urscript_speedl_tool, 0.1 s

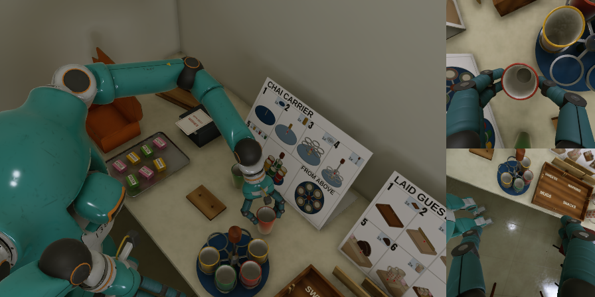R -136 785 317, 36 91 22, 85 -22 -48, 126, tips 0 -75 146, 12 74 147, -12 74 147. L 136 1061 645, 26 93 -26, -93 17 -33, 48, tips 0 33 145, 12 -33 146, -12 -31 147. Base. Camera 1894, 1 76 65, 100 -1 0

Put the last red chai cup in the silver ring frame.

speedl(in_tool([0.000, 0.000, 0.000, 0.00, 0.00, 0.00]), a=5) # right
rq_move(0) # right
set_thumb([0.000, 0.000, 0.000]) # right
set_index([0.000, 0.000, 0.000]) # right
set_middle([0.000, 0.000, 0.000]) # right
speedl(in_tool([0.040, 0.071, -0.128, 0.02, -0.01, -0.04]), a=5) # left
rq_move(187) # left
set_thumb([0.000, 0.000, 0.000]) # left
set_index([0.000, 0.000, 0.000]) # left
set_middle([0.000, 0.000, 0.000]) # left
set_base([0.000, 0.000, 0.00])
